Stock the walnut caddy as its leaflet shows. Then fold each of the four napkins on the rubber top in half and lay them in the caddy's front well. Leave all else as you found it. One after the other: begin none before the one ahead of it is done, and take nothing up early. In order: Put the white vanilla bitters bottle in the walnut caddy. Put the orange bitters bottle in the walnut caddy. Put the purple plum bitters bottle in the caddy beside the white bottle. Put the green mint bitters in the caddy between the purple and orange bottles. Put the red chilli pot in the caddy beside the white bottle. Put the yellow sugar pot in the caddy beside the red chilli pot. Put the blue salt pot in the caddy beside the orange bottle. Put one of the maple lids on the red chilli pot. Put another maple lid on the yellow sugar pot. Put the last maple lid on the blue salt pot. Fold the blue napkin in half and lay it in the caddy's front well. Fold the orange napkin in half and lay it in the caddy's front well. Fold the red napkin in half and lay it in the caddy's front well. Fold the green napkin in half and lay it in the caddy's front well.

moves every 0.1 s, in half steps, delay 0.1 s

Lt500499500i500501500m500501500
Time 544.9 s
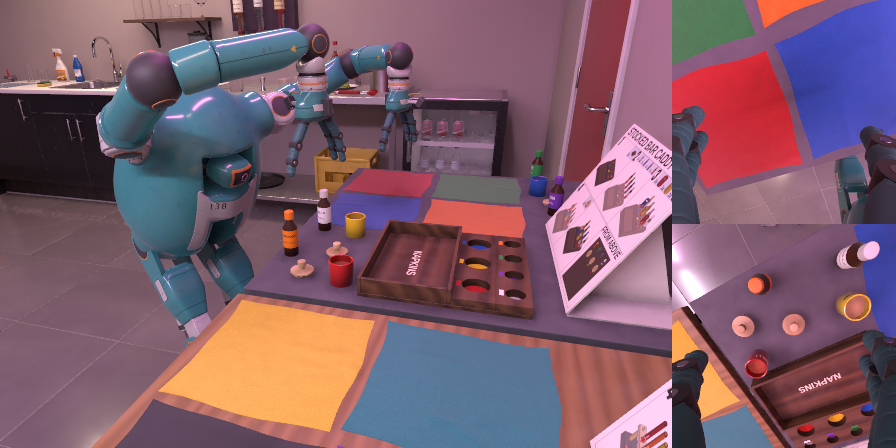C522 R487565500500600500564500577126t500425646i512574647m488574647e421518466 L540578598500600500436500423126t500575645i512426647m488426647e508528665

R492500497 L496500496t500491500i500509500m500509500
R483502492 L489500487t500488500i500512500m500512500
R468502482 L481500476498500498500t500489500i500511500m500511500
R454504475 L474502465t500492500i500511500m500511500
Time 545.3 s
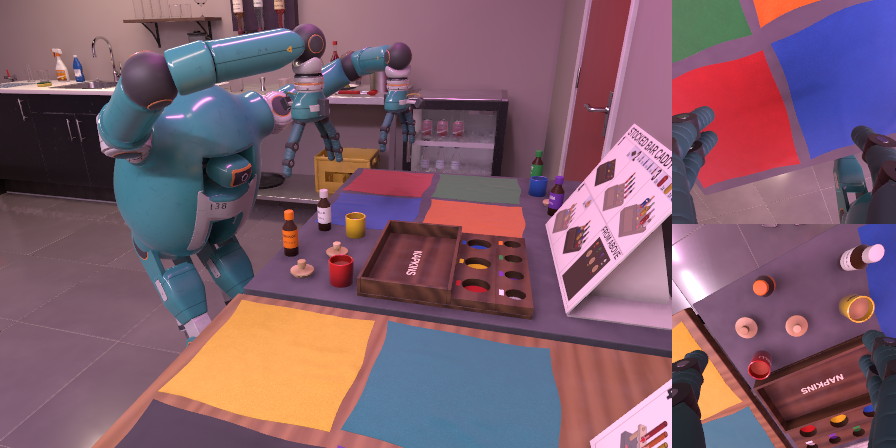C522 R484565499500600500564500577126t500425646i512574647m488574647e419518465 L539578596500600500436500423113t500565646i512436647m488436647e510530664

R443504470 L466502460498500498500t500493500i500511500m500511500
R439506467 L465504456498500498500t500494500i500511500m500511500
R437504467e437500469 L463502454498500498500t500494500i500511500m500511500
R437504467e435500473 L463502454498500498500t500494500i500511500m500511500e532528463
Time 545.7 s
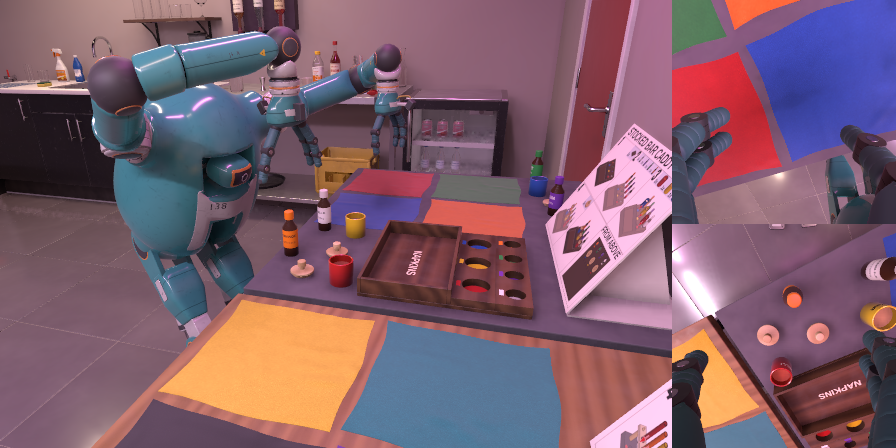C522 R472566492501600500564499577126t500425646i512574647m488574647e408520458 L532579587502600498436500423092t500557646i512448647m488448647e517540660

R437504469e434502475 L463502454498500498500t500493500i500511500m500511500e526514463
R435506469 L463502454496500498500t500492500i500511500m500511500e522506460
R437504467 L463502454496500498500t500491500i500505500m500505500e523506456
R437506467 L463504454498500498500t500491500i500505500m500505500
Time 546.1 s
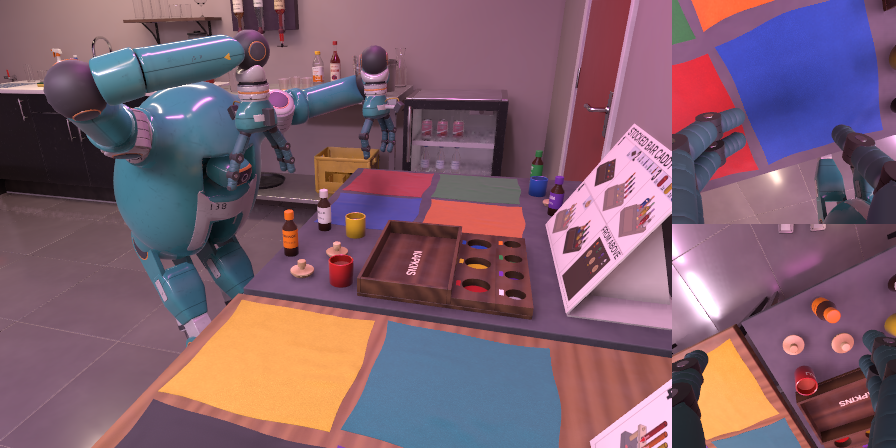C522 R458568486501600500564499577126t500425646i512574647m488574647e394520452 L523579577504600496436500423071t500549646i512461647m488461647e523544651

R437504467 L465502454498500498500t500491500
R437506467 L463504454498500498500t500501500i500501500m500501500
R437504467 L463502454496500498500t500493499i500508499m500508499e513474459
R437504469 L463502454496500498500t500496500i500501500m500501500e508462463
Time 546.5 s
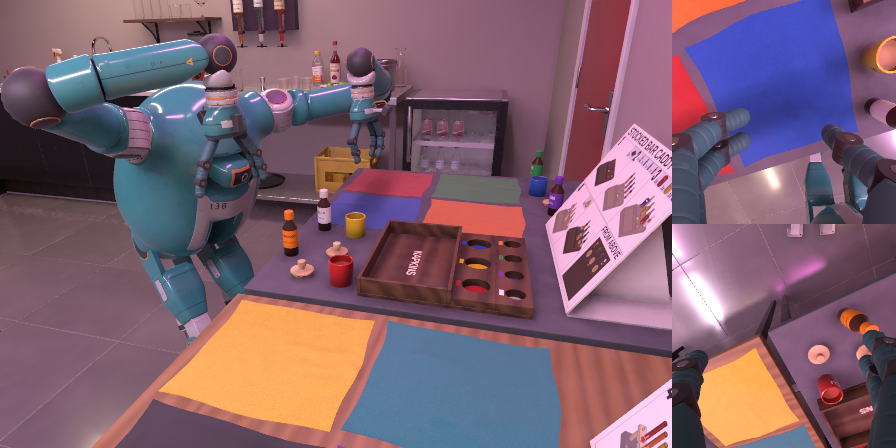C522 R444568479501600501564499577126t500425646i512574647m488574647e378522449 L515580567506600495436500423062t500542646i512463647m488463647e528548639

R437504469 L465500456496500498500t500492499i500505499m500505499e511478453
R437506467 L463504456498500498500t500499500i500497500m500497500e514498443
R439504467 L463502454496500498500e510492443
R437504467 L463500454496500498500t500501500e508484447
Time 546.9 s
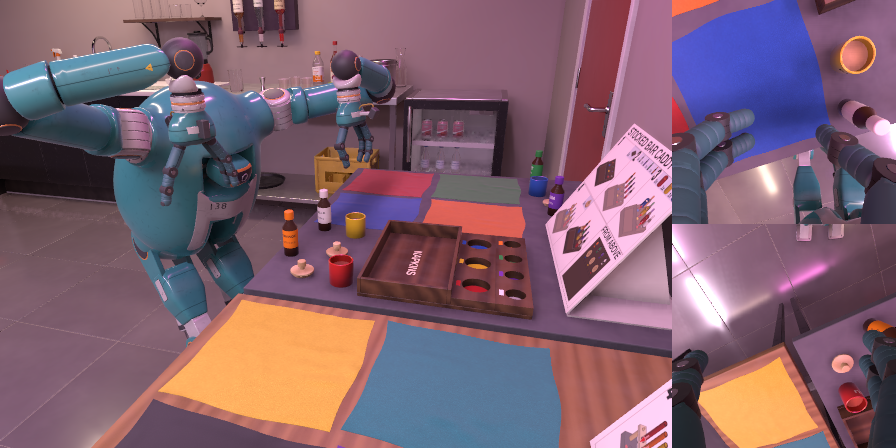C522 R430569472501600501564499577126t500425646i512574647m488574647e362525450 L507580557509599493436500423053t500536645i512466646m488466646e530543629

R437506469 L463500454e505488438
R437506469 L463502454498500498500
R437504467 L465502452496500498500e499490436
R437504467 L465502454496500498500e496478443
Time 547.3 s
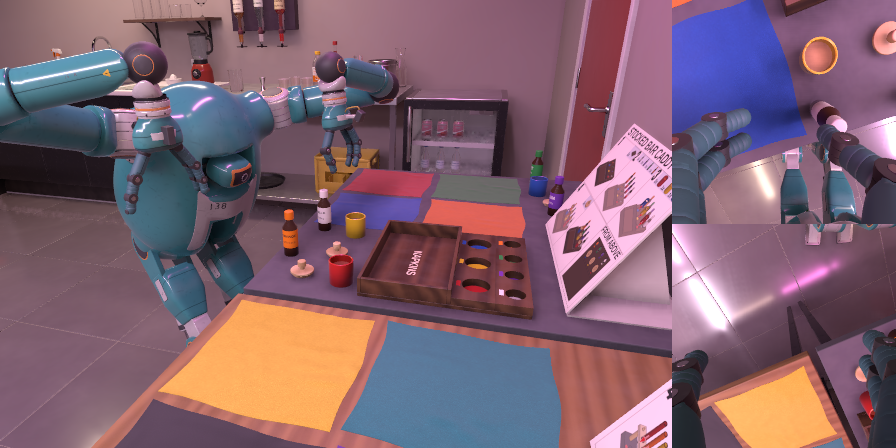C522 R416570465501600501564499577126t500425646i512574647m488574647e346528454 L499581547510599492436500423056t500537645i512464646m488464646e532541615

R437504469 L463502456496500498500e494480443
R441506471 L464502458498500498500
R452504475 L472500465498500498500
R466502482 L481502474
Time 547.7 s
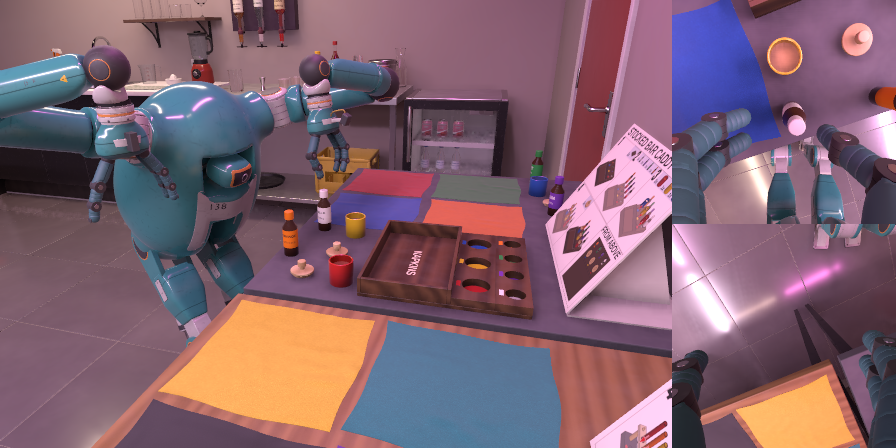C522 R403571459501600501564499577126t500425646i512574647m488574647e332531461 L491581538512599490436500423056t500537645i512464646m488464646e530538603

R479500490 L490502485
L497500494
hold
hold
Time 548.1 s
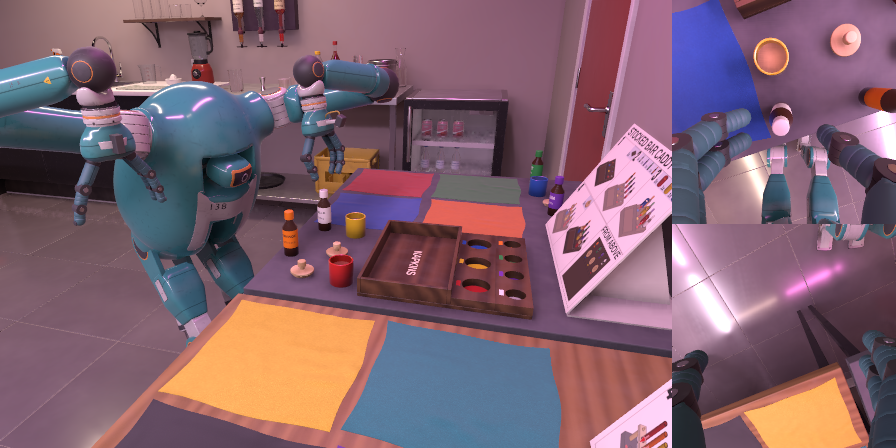C522 R399572457501600500564499577126t500425646i512574647m488574647e327532464 L489581535513599490436500423056t500537645i512464646m488464646e529538597

L498508502t500495500i500505500m500505500
L496520504
L493532505t500495500
L493540507t500497500
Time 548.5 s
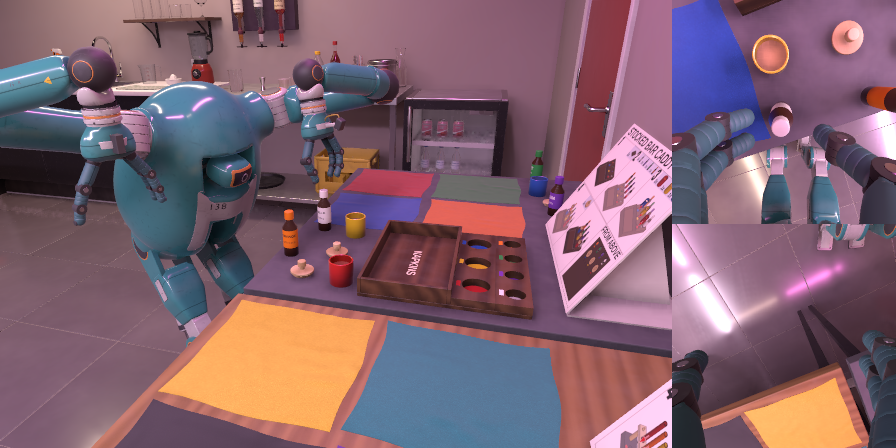C522 R399572457501600500564499577126t500425646i512574647m488574647e327532464 L488584536513599490436500423048t500533646i512468647m488468647e529539597

L493536505t500490498i500507499m500507499
L495524506t500496500i500503500m500503500
L498512502t500501500i500501500m500501500
Li500498501m500498501
